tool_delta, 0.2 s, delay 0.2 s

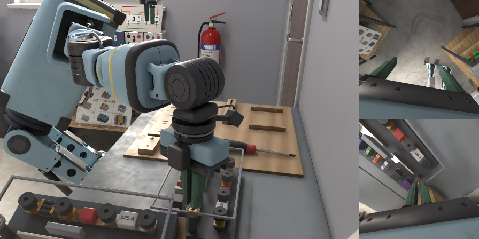R 23 360 501, 1 100 -1, 72 -1 -69, 9. L -146 209 1744, 0 100 0, 30 0 -95, 110. Base. Camera 1255, 0 39 92, 100 0 0

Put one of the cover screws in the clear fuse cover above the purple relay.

R500500505500500500497 B500500500
